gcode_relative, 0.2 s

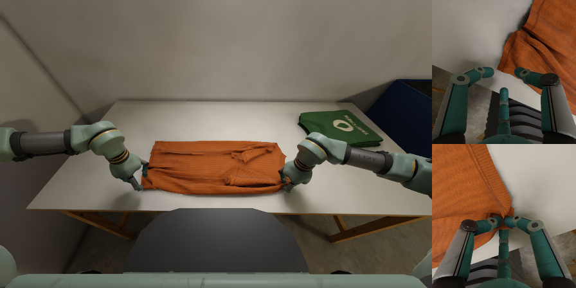R 383 -292 822, 0 0 -100, -86 -50 0, 5, tips 0 -12 144, 8 3 142, -10 5 143. L 382 304 864, 0 0 -100, 87 -49 0, 43, tips 0 29 147, 25 -14 146, -25 -15 146. Base. Head 0 48. Camera 104 0 1388, 67 0 -74, 0 -100 0

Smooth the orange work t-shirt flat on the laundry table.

T1 G91 G1 X0.0 Y0.0 Z0.0 A0.0 B0.0 C0.0 S7.8
T2 G91 G1 X8.7 Y1.2 Z-6.7 A0.0 B0.0 C0.0 S43.1
